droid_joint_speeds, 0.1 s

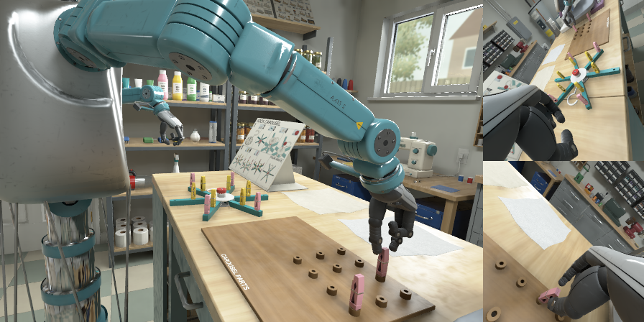R joints 62 82 -87 67 99 -29 -3, 426 -647 79, -4 1 -100, 96 -26 -4, 13, tips 15 27 125, 15 67 126, 6 44 74. L joints 52 60 -61 126 71 -59 0, 377 164 153, 0 0 -100, -50 87 0, 6, tips 17 -31 107, 18 -62 108, 6 -44 74. Torso joints 433. Base. Camera -95 -855 316, 62 76 -19, 78 -62 5

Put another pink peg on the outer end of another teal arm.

[-0.02, -0.01, 0.00, -0.01, 0.02, 0.02, -0.01, 0.86, 0.000, 0.000, 0.000, 0.000, 0.000, 0.000, 0.000, 0.000, 0.000, 0.00, 0.00, 0.00, 0.00, 0.00, 0.00, 0.00, 0.93, 0.000, 0.000, 0.000, 0.000, 0.000, 0.000, 0.000, 0.000, 0.000, 0.000, 0.000, 0.000, 0.00]
